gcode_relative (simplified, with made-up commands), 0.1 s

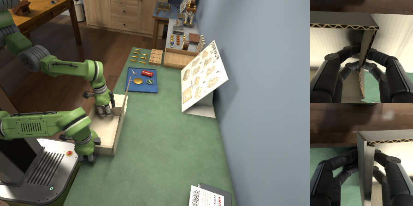R 497 -120 833, 0 15 -99, -5 99 15, 2, tips 18 -11 142, 18 7 142, -18 7 142, -18 -11 143. L 507 95 844, 20 0 -98, -6 100 -1, 0, tips 18 5 145, 18 -7 145, -18 -6 144, -18 6 145. Base. Camera 716 -446 1495, 1 71 -70, 99 10 12

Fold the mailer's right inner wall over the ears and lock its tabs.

T1 G91 G1 X-0.2 Y-0.3 Z-2.2 A-3.7 B-0.1 C0.0 S0.0
T1 M100 (thumb) 0.0 1.5 -1.4
T1 M100 (index) 0.0 1.0 2.4
T1 M100 (middle) 0.0 0.6 1.9
T1 M100 (ring) 0.0 0.9 -2.3
T2 G91 G1 X-0.4 Y0.0 Z0.2
